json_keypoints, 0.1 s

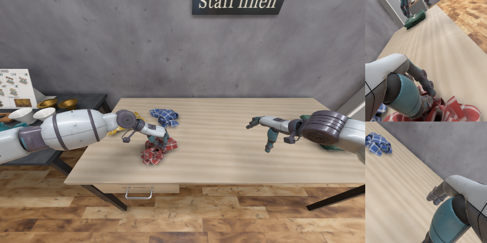R 596 -383 973, 13 2 -99, 96 27 13, 119, tips 22 -14 152, 30 129 154, 6 130 155. L 622 125 871, 2 -10 -100, -21 97 -10, 0, tips 25 -55 150, 39 -68 154, 6 -66 152. Base. Head 0 43. Camera 198 0 1450, 73 0 -68, 0 -100 0
{"right": {"points": [580.4, -385.2, 1091.7, 529.3, -401.6, 963.9, 662.2, -364.8, 981.6], "thumb": [21.6, -13.8, 151.7], "index": [29.7, 128.7, 153.9], "middle": [6.3, 130.2, 154.7]}, "left": {"points": [619.9, 136.3, 990.0, 619.7, 134.3, 869.6, 624.0, 114.8, 871.6], "thumb": [25.4, -55.5, 150.0], "index": [38.7, -68.1, 153.7], "middle": [6.1, -66.3, 152.4]}, "base": [0.0, 0.0, 0.000], "head": [0.000, 0.750]}

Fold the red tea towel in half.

{"right": {"points": [580.7, -385.5, 1091.6, 529.5, -401.9, 963.7, 662.4, -365.0, 981.4], "thumb": [21.9, -13.6, 151.7], "index": [29.7, 130.0, 154.1], "middle": [6.2, 129.9, 154.7]}, "left": {"points": [619.7, 138.0, 1009.8, 619.6, 133.9, 889.5, 624.2, 114.6, 891.8], "thumb": [26.4, -82.9, 135.8], "index": [28.6, -47.4, 143.8], "middle": [6.2, -57.6, 148.3]}, "head": [0.000, 0.749]}
